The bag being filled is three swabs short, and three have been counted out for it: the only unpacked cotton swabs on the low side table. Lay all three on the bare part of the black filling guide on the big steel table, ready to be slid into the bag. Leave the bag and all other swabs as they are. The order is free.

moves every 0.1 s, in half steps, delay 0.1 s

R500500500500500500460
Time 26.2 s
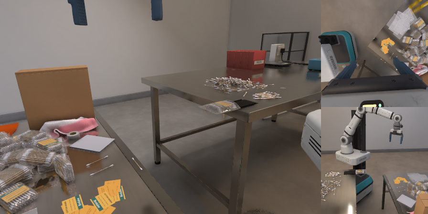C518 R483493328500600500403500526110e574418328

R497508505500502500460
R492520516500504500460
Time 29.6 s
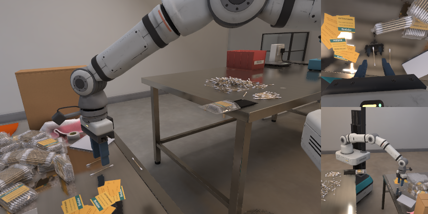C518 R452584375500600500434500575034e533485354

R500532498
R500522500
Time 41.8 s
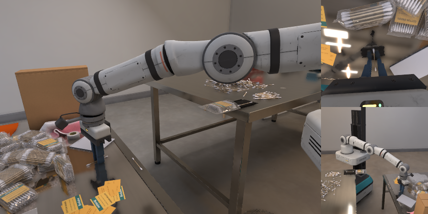C518 R445589387498600502432497573009e533510359

hold
hold
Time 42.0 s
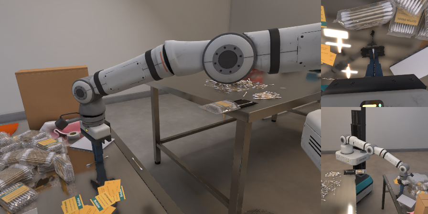C518 R445589387498600502432497573001e533510359

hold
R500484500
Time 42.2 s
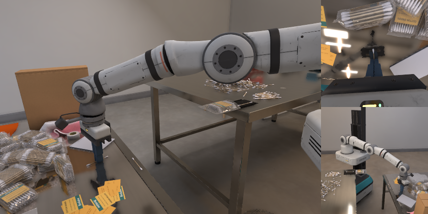C518 R445589387498600502432497573001e533510359

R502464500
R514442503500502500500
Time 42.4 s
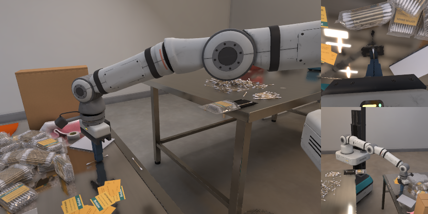C518 R445586387498600503432497573001e533505359

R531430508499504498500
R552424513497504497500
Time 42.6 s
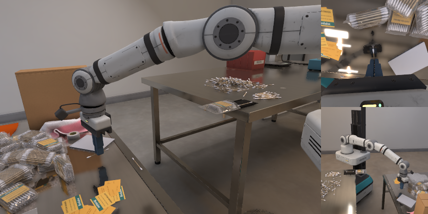C518 R448578388498600502433497574002e534491360

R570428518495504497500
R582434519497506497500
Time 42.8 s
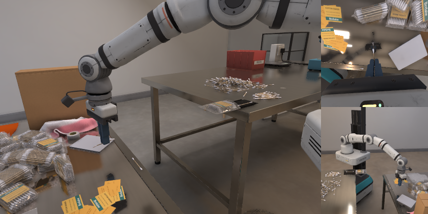C518 R456570390499600501434499576002e537476361

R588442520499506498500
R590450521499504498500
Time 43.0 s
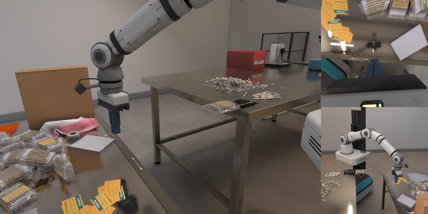C518 R465564392499600500436499577002e543463363

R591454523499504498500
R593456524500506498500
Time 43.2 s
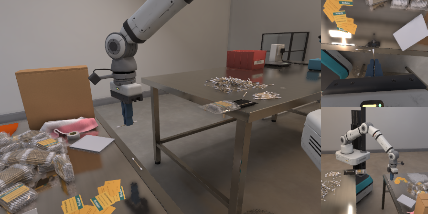C518 R475559395500600500437500578002e549453364

R595458524500506498500
R593460524498506500500
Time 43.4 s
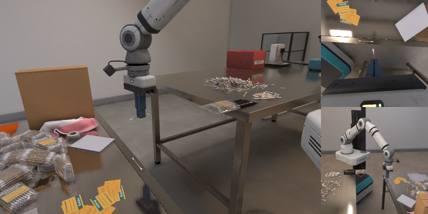C518 R486554398500600500439500579001e555444364

R593460524
R595460524500504498500
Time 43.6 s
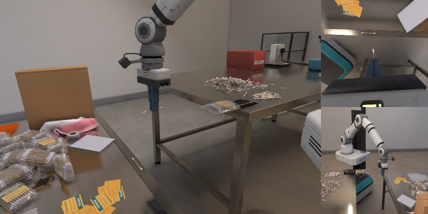C518 R496550401499600499441500580001e562437365

R595460524500506498500
R595464524500506498500
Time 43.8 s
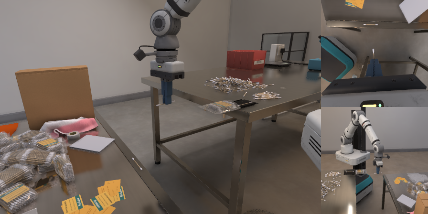C518 R506546403499600500442500582001e569430365

R596468526500506498500
R596474526
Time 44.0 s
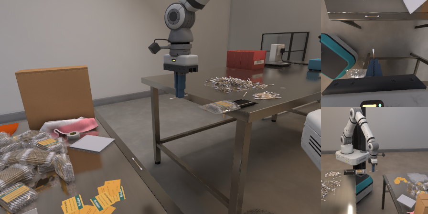C518 R517542406500600500444500583001e576425365

R599478525500504500500
R599484525500506500500
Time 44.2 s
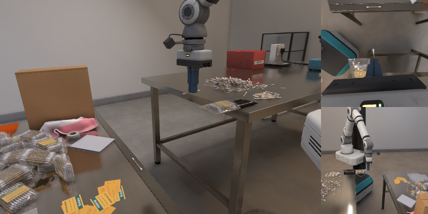C518 R528540409499600500445499584001e583421365

R601488525499506498500
R601492525499506498500
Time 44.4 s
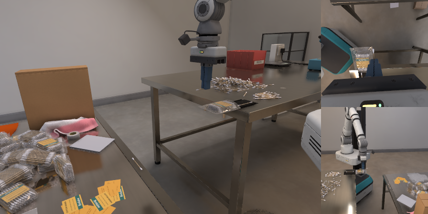C518 R539538412499600500447500585001e589418366

R601496525500506498500
R595506524500504498500
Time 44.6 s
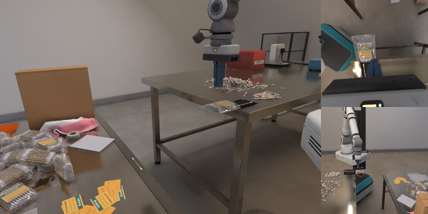C518 R550538415500600500449500586001e595415366

R583518521500504498500
R562536516
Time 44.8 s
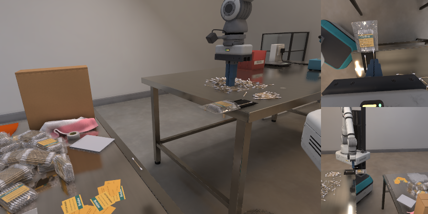C518 R559540418500600500451500587001e599414367

R539550510
R519552505
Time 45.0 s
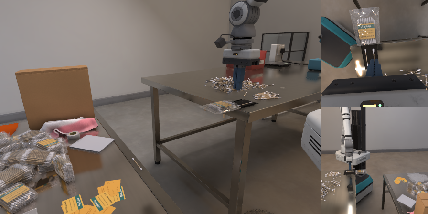C518 R564545419500600500451500587001e599416370

R508544502
R502532500
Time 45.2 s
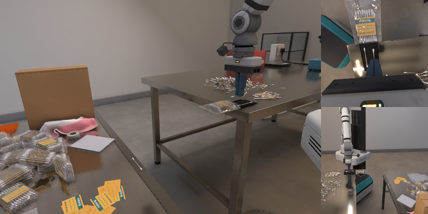C518 R565550419500600500451500587001e597418373

R500522500
R498512500
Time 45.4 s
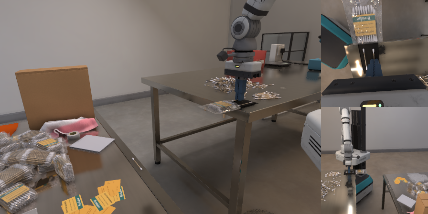C518 R565553419500600500451500587001e596419375

hold
hold
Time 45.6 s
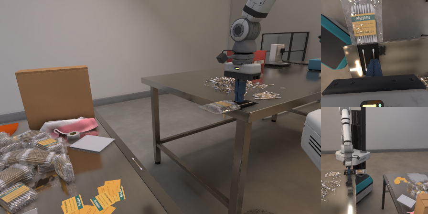C518 R564553419500600500451500587001e596420375

hold
R500498500500500500510
R500498500500500500507
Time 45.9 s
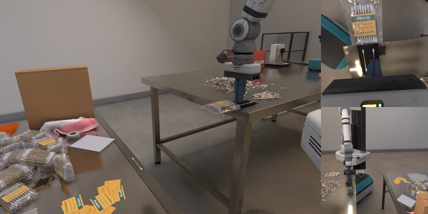C518 R564553419500600500451500587001e596420375

hold
hold
